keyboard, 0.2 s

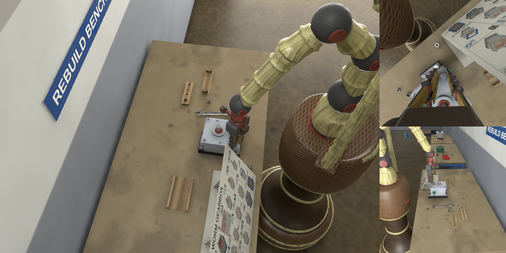R 149 1313 740, 0 100 0, -71 0 -70, 25. Base. Camera 1465, -3 85 53, 100 4 0

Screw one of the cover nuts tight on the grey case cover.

> a1 f1 q1 x25
